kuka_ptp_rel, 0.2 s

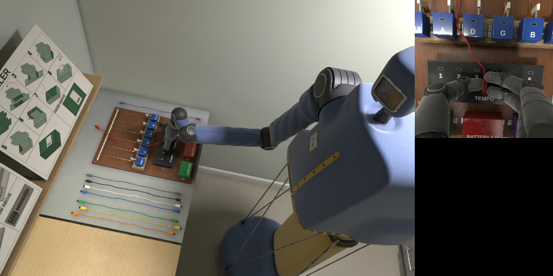R joints 5 14 -7 103 64 -103 44, 672 -380 55, 20 -2 -98, -16 -99 -1, 4, tips 0 -12 158, 15 11 160, -15 17 159. Torso joints 933. Base. Camera 615 561 1557, -9 -55 -83, -99 -3 12

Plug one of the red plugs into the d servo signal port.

PTP_REL {A1 1.09, A2 2.41, A3 -4.65, A4 -0.73, A5 -0.53, A6 -0.71, A7 4.70}
GRIP(0.4)
